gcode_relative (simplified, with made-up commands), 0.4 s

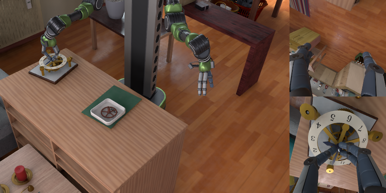R 538 -287 890, 3 5 -100, -38 92 4, 5, tips 0 -11 144, 12 11 145, -12 11 145. L 531 685 1057, 33 34 -88, -94 6 -33, 126, tips 0 75 145, 12 -74 147, -12 -74 147. Base. Camera 1761 930 2073, -67 -32 -67, -46 89 4

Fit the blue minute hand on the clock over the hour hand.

T1 G91 G1 X0.1 Y0.2 Z2.0 A0.0 B0.0 C0.0 S11.3
T1 M100 (thumb) 0.0 -7.6 1.5
T1 M100 (index) 0.0 8.1 1.9
T1 M100 (middle) 0.0 8.3 2.0
